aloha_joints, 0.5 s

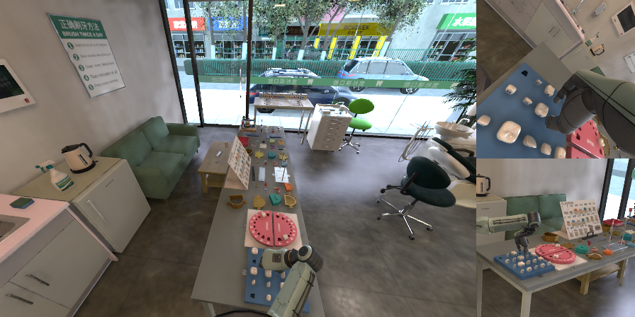R joints 35 4 98 40 -107 -112, 454 -116 56, 20 -2 -98, 12 99 0, 22, tips 20 28 148, 20 85 150, 8 53 90, -14 48 80. Torso joints 819. Base. Head 5 36. Camera 117 7 939, 81 7 -59, 8 -100 0
[0.617, 0.064, 1.708, 0.691, -1.870, -1.956, 0.19, 0.020, 0.028, 0.148, 0.020, 0.085, 0.150, 0.008, 0.053, 0.090, -0.014, 0.048, 0.080, 0.819, 0.000, 0.000, 0.000, 0.085, 0.626]

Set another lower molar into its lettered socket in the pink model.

[0.615, 0.052, 1.623, 0.672, -1.820, -2.054, 0.19, 0.020, 0.027, 0.149, 0.020, 0.084, 0.150, 0.008, 0.053, 0.090, -0.014, 0.048, 0.080, 0.819, 0.000, 0.000, 0.000, 0.085, 0.626]
